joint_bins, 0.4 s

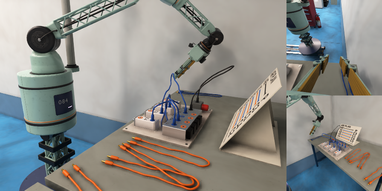R joints -37 61 68 22 87 31, 596 581 947, -66 -2 -75, 3 100 -6, 50. Torso joints 155. Base. Camera 1077 -735 1208, -48 83 -29, 87 50 0

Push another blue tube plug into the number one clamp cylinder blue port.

128 164 73 146 166 135 73 128 128 128 128
